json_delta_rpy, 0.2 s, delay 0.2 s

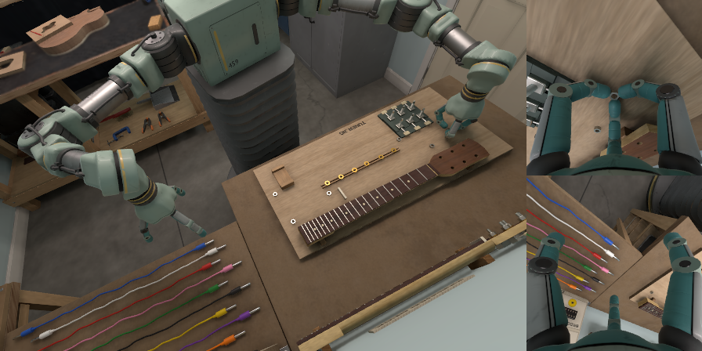R 419 -422 167, 1 0 -100, 0 100 0, 142, tips 0 -82 147, 71 41 147, -71 41 147. L 592 448 14, 0 0 -100, 52 86 0, 14, tips 0 15 132, 13 -7 132, -14 -7 132. Base. Camera 795 -282 739, -51 17 -84, 53 83 -16

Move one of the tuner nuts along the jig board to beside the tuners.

{"left": {"position": {"x": 0.0, "y": 0.0, "z": 8.0}, "grip": 0.15, "thumb": {"thumb_x": 0.0, "thumb_y": 3.5, "thumb_z": -0.1}, "index": {"index_x": 3.3, "index_y": -2.2, "index_z": -0.1}, "middle": {"middle_x": -4.1, "middle_y": -2.1, "middle_z": -0.2}}}
